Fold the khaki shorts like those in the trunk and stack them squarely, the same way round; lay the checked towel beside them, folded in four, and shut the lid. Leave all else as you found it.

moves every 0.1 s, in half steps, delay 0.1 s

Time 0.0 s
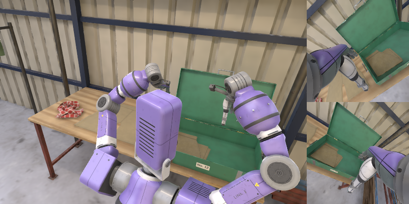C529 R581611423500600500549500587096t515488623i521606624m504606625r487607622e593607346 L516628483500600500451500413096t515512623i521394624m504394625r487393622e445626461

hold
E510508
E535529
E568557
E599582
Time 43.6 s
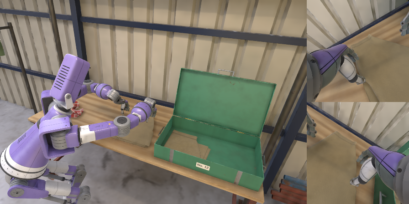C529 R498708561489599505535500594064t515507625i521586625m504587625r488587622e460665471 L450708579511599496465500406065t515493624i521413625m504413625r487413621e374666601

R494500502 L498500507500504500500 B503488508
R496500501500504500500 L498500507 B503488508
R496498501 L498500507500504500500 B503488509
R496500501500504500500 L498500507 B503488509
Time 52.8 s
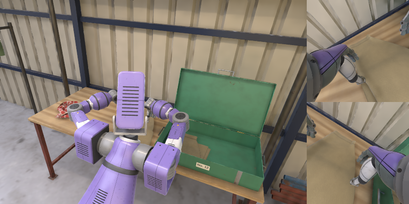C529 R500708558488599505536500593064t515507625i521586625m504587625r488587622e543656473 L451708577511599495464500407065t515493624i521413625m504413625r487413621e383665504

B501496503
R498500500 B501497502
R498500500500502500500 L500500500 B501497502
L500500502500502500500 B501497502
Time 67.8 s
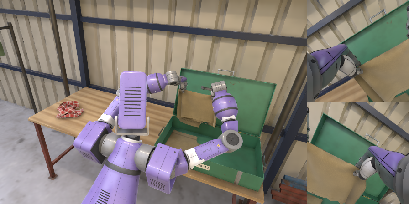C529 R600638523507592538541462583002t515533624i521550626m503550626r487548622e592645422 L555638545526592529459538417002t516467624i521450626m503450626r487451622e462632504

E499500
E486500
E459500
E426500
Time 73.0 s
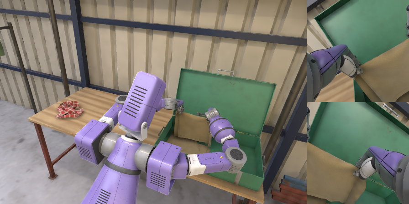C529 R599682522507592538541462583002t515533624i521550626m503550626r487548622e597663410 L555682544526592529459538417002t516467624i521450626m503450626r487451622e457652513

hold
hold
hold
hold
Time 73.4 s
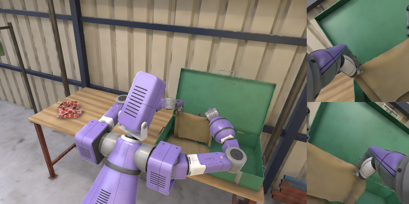C529 R599682522507592538541462583002t515533624i521550626m503550626r487548622e597663410 L555682544526592529459538417002t516467624i521450626m503450626r487451622e457652513

R497504493498500501500 L497504493
R492508483 L492510483498500501500
R488514476497500500500 L488514476497500502500
R488518472496500501500 L486518473496500501500
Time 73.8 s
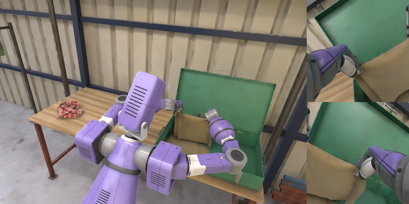C529 R598683520506592538541463584002t515533624i521550626m503550626r487548622e597663409 L554683542525593528459537416002t516467624i521450626m503450626r487451622e456652513

R486520470 L485520468496500501500
R485520468497500502500 L483520470497500502500
R485520468494500502500 L486520470495500504500
R488522469493500503500 L486522470493500503500
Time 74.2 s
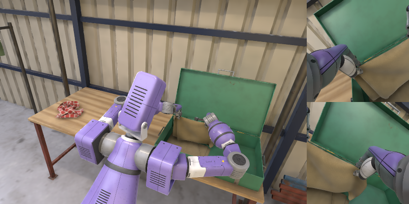C529 R595687513505594535541466584002t515533624i521550626m503550626r487548622e597664403 L551687535524594526459534415002t516467624i521450626m503450626r487451622e454654514

R488520472493500503500 L486520470493500503500
R486520470494500502500 L485522471495500504500e494500502
R485522471494500502500 L485522471495500504500
R486522470494500505500 L486520470493500503500
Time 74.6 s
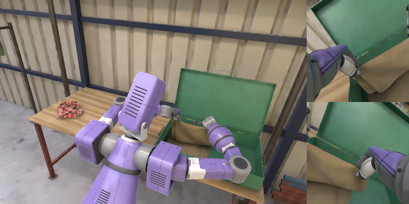C529 R592692507504595531542471586002t515533624i521550626m503550626r487548622e597665398 L548692528522595522458529414002t516467624i521450626m503450626r487452622e453656515

R486522470494500505500 L488520472493500503500
R486522470494500502500 L486522473494500502500
R486524473494500502500 L488524472494500502500
R488524472493500503500 L486524470494500505500
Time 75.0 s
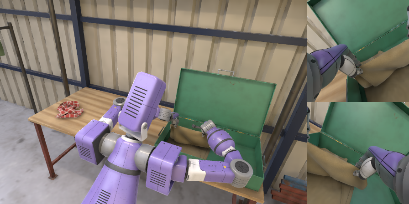C529 R589697500502596527543475587002t515533624i521550626m503550626r487548622e597665394 L545697522521596517458524413002t516467624i521450626m503450626r487452622e452658515

R488524472 L488524472494500505500i496527485
R486524473494500502500 L486524473494500502500e500504500
R487524474493500503500 L486526473494500502500
R489524473494500505500 L487524474494500502500
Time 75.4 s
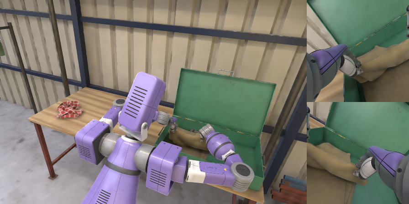C529 R586703494500598522543480588002t515533624i521550626m503550626r487548622e597666389 L542703516518597513457520412002t516467624i522450625m503450626r487452622e452660516

R488526472494500505500 L489526473494500505500
R487524474494500502500 L487524474495500504500
R489520480496498501500 L488522479494502502500
R494514487497500502500 L493514488
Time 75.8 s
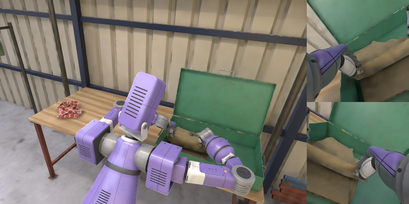C529 R583708488497598518543485589002t515533624i521550626m503550625r487548622e596666385 L539709509516598508456515411002t516467624i522450625m503450626r487452622e451663516

R497508493 L498506494498500501500
hold
hold
hold
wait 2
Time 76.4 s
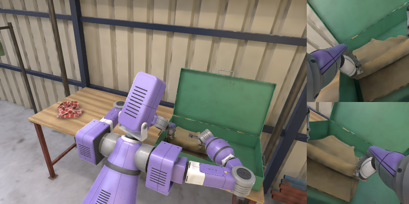C529 R582709487496598517544486589002t515533624i521550626m503550625r487548622e596666384 L538709509515599508456514411002t516467624i522450625m503450626r487452622e451664516

R499504496 L498504494
R497508493497500500500 L495508491498500501500
R494512487496500501500 L493514488496500501500
R492516483494500502500 L492516483494500502500
R492518483494500502500 L492516483494500502500
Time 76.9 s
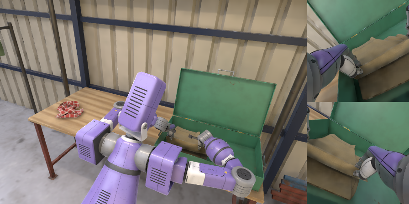C529 R582711485496599516544488589002t515533624i521550626m503550625r487548622e596666383 L538711507515599506456512411002t516467624i522450625m503450626r487452622e451665516

R492518483493500503500t506543477 L492518483494500505500
R492518483494500505500 L492518483494500505500
R493518482494500505500 L492518483493500503500e502504499
R493516482494500502500 L492518483493500503500e500504500
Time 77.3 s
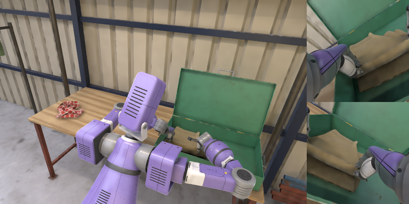C529 R580716481493599511544494590002t515533624i521550626m503550625r487548622e595666381 L535716503512599501456507410002t516467624i522450625m503450626r487452622e452667515

R493518485494500502500 L492518483494500502500e500508500
R493518485493500503500 L492518483494500502500
R492518483493498503500 L493518485494500502500
R492520483494500502500 L493520485493500503500
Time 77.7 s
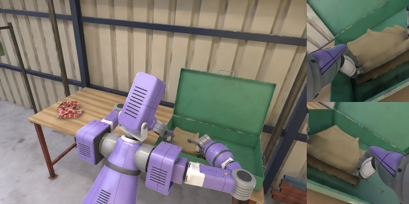C529 R578719478491599507544498590002t515533624i521550626m503550625r487548622e595667380 L534719499511599497456502410002t516467624i522450625m503450626r487452622e452669515

R493520485494500502500 L493518485
R496514488494500502500 L496514488495500504500
R497510493 L497512493
R499506496497500502500
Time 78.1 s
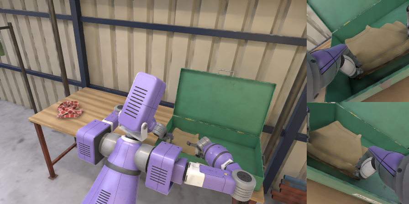C529 R577723475490599502544503590002t515532624i521550625m503550625r487548622e595667379 L532723496508599493456497410002t516468624i522451625m503450626r487452622e452672515

L498502497
L499502498
hold
R499502498500500500500t506543479 Lt504457478m502514492
Rt504533486i498484492m501494496r500505500 Lt503467486i498516492m501506495r500496500
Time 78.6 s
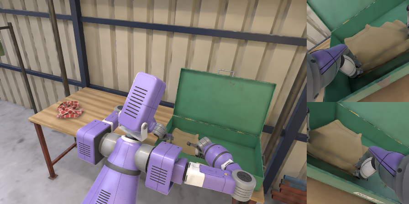C529 R576723474489599502544504590002t515532624i521549625m503550625r487548622e595667379 L532724496508599493456497410002t516468625i522451625m503450626r487452622e452672515

Rt501511496i499503498m501508499r500514501 Lt500490496i499496499m500491499r500486500
Rt500494500i500517500m501516500r499519501 Lt499507500i500483501m500482500r500483500
Rt501490500i500519501m500515500r501512499 Lt499511500i501481500m501485499r501487499
R501500502t501488501i500517500m500514500r501509499 Lt499513501i501482499m501486500r501490500
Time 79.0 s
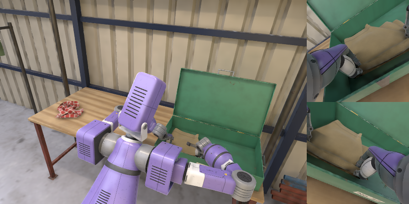C529 R576724474489599501544504590008t515534623i521556625m504558625r487560623e595667379 L532724496508599493456497410009t516466624i521444626m503441625r487440622e452672515

Rt500494500i500506499m500506500 Lt499507500i500492499m500494500r500494500
Rt500499500i500500499m500501500 Lt500501500i500499500m500498501
Ri500498500 Lt500498500m500501500
Rt500503500i500501500m500501500r500499500
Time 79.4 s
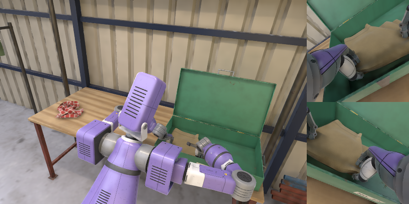C529 R576724474489599501544504590032t515523624i521570625m504570625r488569622e595667379 L532724496508599493456497410035t515478624i521428625m504429625r487430622e452672515

Rt500508499i500499500m500499500r500497500 Li500501500
Rt501512497i500496499m500498499
Rt501513497i500494499m500497499
Rt500507498i500496499r500498500
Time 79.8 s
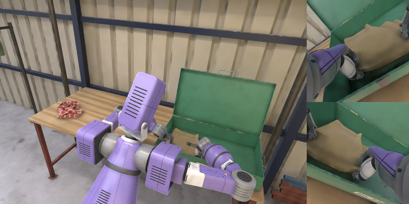C529 R576724474489599501544504590020t516533623i521567625m504568625r488567622e595667379 L532724496508599493456497410032t515476624i521430625m504430625r487430622e452672515

Rt500500501i500500501m500499500
Rt499497502r500498500
R500494500t499496502i500502501m500500501 L500494500
R501480502i500501500m500499501r499498500 L501480502
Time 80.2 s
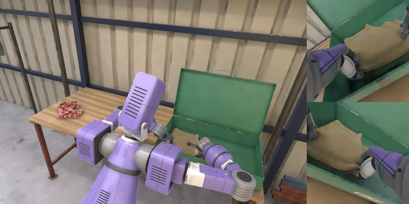C529 R576724474489599501544504590018t515534623i521567625m504567624r488565622e595667379 L532724496508599493456497410032t515476624i521430625m504430625r487430622e452672515

R502462503i500499500r499497500 L502462503
R502446503i500499500 L502446503e500464503
R502436503502500499500m500499500 L501436504e495458504
R506432501503500498500t500493500i500502500m500503500r500508500 L497432505503500498500e494460502
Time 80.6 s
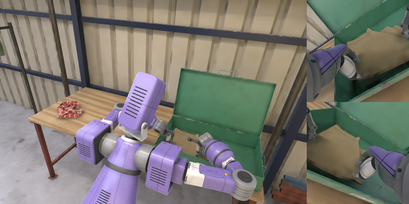C529 R577714475489599502544503590019t515532624i521566625m504566625r487562622e595666379 L533714496508599493456497410031t515476624i521430625m504430625r487430622e452667515

R510434497506500498500m500503500 L491434507506500498500e491464502
R515434493506500498500i500502500 L488434510507500497500e483462504
R519434492506500498500 L484434512506500498500
R521436491505500496500 L482434512506500498500
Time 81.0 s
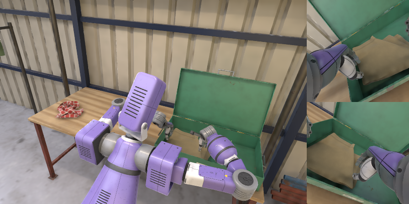C529 R580698474491599507544498590028t515525624i521569625m504569625r487570622e594663376 L530698499510599498456502410031t515476624i521430625m504430625r487430622e449657516

R521438491505500496500 L480438511506500498500
R522436490506500498500 L480436513
R522434490 L480434513503500498500
R522438490503500498500e501494502 L478438515503500498500e473464498
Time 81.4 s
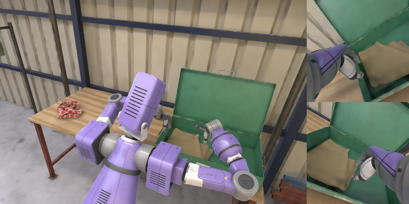C529 R584686472493599510544494590028t515525624i521569625m504569625r487570622e593661374 L526686501512599500456506410031t515476624i521430625m504430625r487430622e445652516

R521442491503500498500e500494500 L482444512504500499500
R514456492503500498500 L488456510504500499500
R509472495 L492470506
R504488499 L495488504
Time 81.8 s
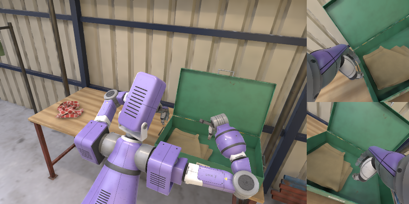C529 R588675470495599512543491590028t515525624i521569625m504569625r487570622e593660374 L523675504513599503456509410031t515476624i521430625m504430625r487430622e441645515

hold
hold
hold
L482500509t500505500i500496500m500495500r500495500
L459498520i500495500
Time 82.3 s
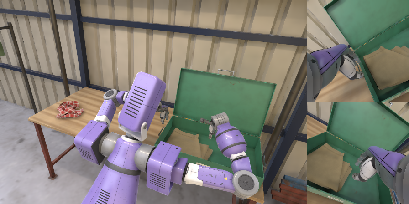C529 R588674470495599512544491590028t515525624i521569625m504569625r487570622e593660375 L522674504513599503456509410031t515476624i521430625m504430625r487430622e440644515

L440498530500502500500
L425498537
L420498541500502500500
L418496542500502500500e400516487
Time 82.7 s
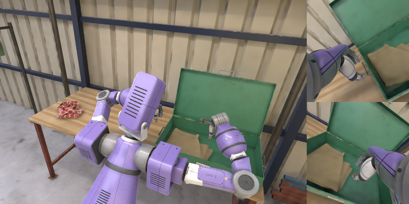C529 R588674470495599512544491590028t515525624i521569625m504569625r487570622e593660375 L510673510513599503456509411041t515481624i521425625m504425625r487425622e426648516

L420496541e403514481
L420496541498502501500e403516475
L420498541
L418496542500502500500
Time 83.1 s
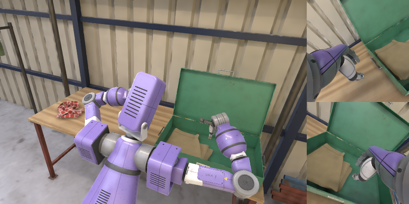C529 R588674470495599512544491590028t515525624i521569625m504569625r487570622e593660375 L493673519514599503454509412041t515481624i521425625m504425625r487425622e405651513

L420498541500502500500
L420496541500502500500
L420496541
L420496541500502500500
